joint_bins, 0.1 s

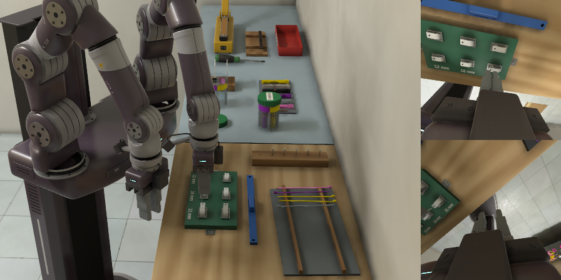R joints -5 -6 33 125 0 28 4, 306 -168 117, 0 0 -100, 0 -100 0, 24. L joints -33 16 23 113 -1 28 63, 336 11 87, 0 1 -100, 50 -87 -1, 5. Torso joints 656. Base. Camera 1016 -1020 920, -47 73 -49, 84 54 0

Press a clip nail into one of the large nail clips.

128 128 128 128 128 128 128 66 128 128 128 128 128 129 128 1 128 128 128 128
